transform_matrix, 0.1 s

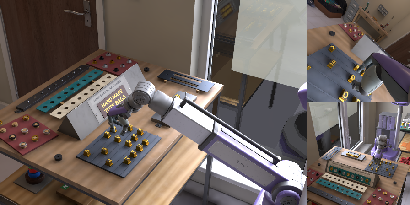R 667 191 59, -1 0 -100, 100 0 -1, 10, tips 15 27 122, 15 68 123, 6 36 87, -9 31 78, -18 32 70. Base. Camera -86 1203 1021, 42 -72 -55, -86 -51 1
matrix: 0.003 1.000 -0.007 0.667 1.000 -0.003 -0.003 0.191 -0.003 -0.007 -1.000 0.059; gripper: 0.010; thumb: 0.015 0.027 0.122; index: 0.015 0.068 0.123; middle: 0.006 0.036 0.087; ring: -0.009 0.031 0.078; little: -0.018 0.032 0.070
base: 0.000 0.000 0.000

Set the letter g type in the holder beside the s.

matrix: 0.002 1.000 -0.004 0.668 1.000 -0.002 0.001 0.193 0.001 -0.004 -1.000 0.051; thumb: 0.015 0.028 0.122; index: 0.015 0.069 0.123; middle: 0.006 0.035 0.087; little: -0.017 0.032 0.070
